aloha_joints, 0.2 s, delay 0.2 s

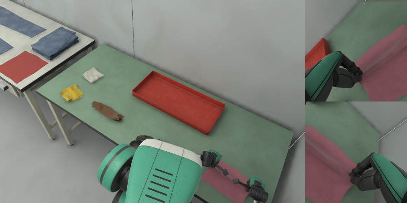R joints 4 28 6 123 28 -81 6, 466 -294 60, 2 -1 -100, 100 8 2, 0, tips 16 40 124, 25 49 125, 7 50 125, -10 43 56, -22 42 51. L joints 55 12 -69 101 17 -90 66, 468 -83 59, -1 -1 -100, -99 11 1, 0, tips 16 -41 125, 24 -51 126, 6 -49 124, -10 -43 56, -22 -42 51. Torso joints 254. Base. Camera -221 -143 1274, 53 38 -76, 61 -79 3
[0.964, 0.202, -1.210, 1.757, 0.300, -1.571, 1.144, 0.00, 0.016, -0.041, 0.125, 0.024, -0.051, 0.126, 0.006, -0.049, 0.124, -0.010, -0.043, 0.056, -0.022, -0.042, 0.051, 0.077, 0.492, 0.102, 2.140, 0.489, -1.414, 0.103, 0.00, 0.016, 0.040, 0.124, 0.025, 0.049, 0.125, 0.007, 0.050, 0.125, -0.010, 0.043, 0.056, -0.022, 0.042, 0.051, 0.254, 0.000, 0.000, 0.000]

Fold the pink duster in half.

[1.012, 0.199, -1.196, 1.781, 0.337, -1.616, 1.136, 0.00, 0.021, -0.080, 0.102, 0.018, -0.030, 0.116, 0.004, -0.033, 0.114, -0.010, -0.043, 0.056, -0.021, -0.042, 0.051, 0.120, 0.505, 0.115, 2.169, 0.513, -1.473, 0.117, 0.00, 0.021, 0.077, 0.103, 0.017, 0.031, 0.116, 0.004, 0.031, 0.113, -0.010, 0.043, 0.056, -0.021, 0.041, 0.052, 0.254, 0.000, 0.000, 0.000]
